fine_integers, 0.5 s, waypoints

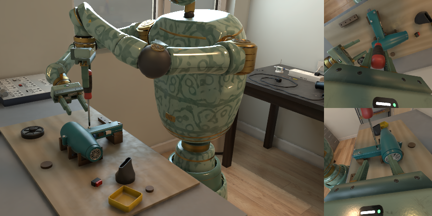R 473 -158 119, 0 91 -42, 100 1 1, 56. L 473 -66 250, 1 0 -100, 59 81 0, 29. Base. Camera 926 902 586, -58 -72 -37, -79 61 4
47270,-15806,11932,-15145,-15364,-9753,5554,47271,-6617,24982,9729,29820,50,2877,0,0,0

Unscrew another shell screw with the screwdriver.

47274,-15810,11955,-15146,-15364,-9755,5554,47249,-6625,24926,23989,20322,111,115,0,2,0
